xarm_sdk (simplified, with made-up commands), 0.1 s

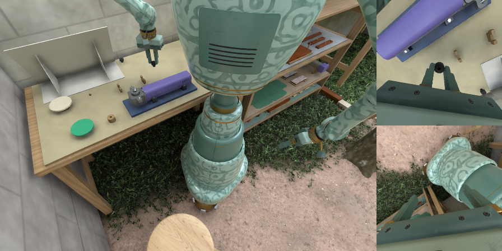R -23 -343 644, 11 44 -89, -53 78 32, 110. L 121 372 901, 1 1 -100, -4 100 0, 23. Base. Camera -634 -12 1408, 61 17 -77, 26 -97 -1
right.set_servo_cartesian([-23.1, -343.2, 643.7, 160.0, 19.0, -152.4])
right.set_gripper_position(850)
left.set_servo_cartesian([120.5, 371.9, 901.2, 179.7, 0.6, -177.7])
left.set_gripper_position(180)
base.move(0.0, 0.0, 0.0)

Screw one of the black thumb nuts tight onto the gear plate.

right.set_servo_cartesian([-23.1, -343.4, 643.7, 160.0, 19.0, -152.4])
left.set_servo_cartesian([70.0, 388.1, 908.9, 179.7, 0.4, -177.8])
left.set_gripper_position(120)
